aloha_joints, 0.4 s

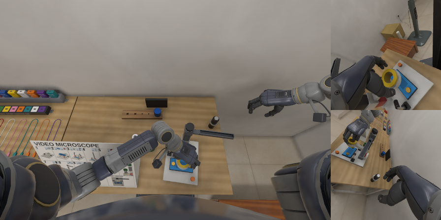R joints 87 70 -91 78 107 -78 -82, 403 -407 299, 0 0 -100, 37 93 0, 49, tips 15 15 125, 24 79 125, 7 79 126, -10 41 66, -21 39 60. L joints 33 14 -90 90 46 -71 -64, 229 -88 150, 1 -1 -100, 44 90 0, 72, tips 15 -3 125, 24 -90 126, 6 -90 126, -10 -41 65, -22 -39 59. Torso joints 829. Base. Head 0 60. Camera 99 -2 853, 49 0 -87, 0 -100 0
[0.576, 0.242, -1.576, 1.571, 0.807, -1.239, -1.124, 0.75, 0.015, -0.003, 0.125, 0.024, -0.090, 0.126, 0.006, -0.090, 0.126, -0.010, -0.041, 0.065, -0.022, -0.039, 0.059, 1.520, 1.224, -1.594, 1.360, 1.876, -1.356, -1.437, 0.52, 0.015, 0.015, 0.125, 0.024, 0.079, 0.125, 0.007, 0.079, 0.126, -0.010, 0.041, 0.066, -0.021, 0.039, 0.060, 0.829, 0.000, 0.000, 0.000, 0.000, 1.052]

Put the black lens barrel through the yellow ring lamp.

[0.806, 0.270, -1.690, 1.749, 0.816, -1.362, -1.054, 0.75, 0.015, -0.004, 0.125, 0.024, -0.090, 0.126, 0.006, -0.091, 0.126, -0.010, -0.040, 0.067, -0.021, -0.039, 0.059, 1.406, 1.119, -1.652, 1.316, 1.801, -1.243, -1.440, 0.54, 0.015, 0.014, 0.125, 0.024, 0.080, 0.125, 0.007, 0.081, 0.126, -0.010, 0.041, 0.066, -0.021, 0.039, 0.060, 0.830, 0.000, 0.000, 0.000, 0.002, 1.051]
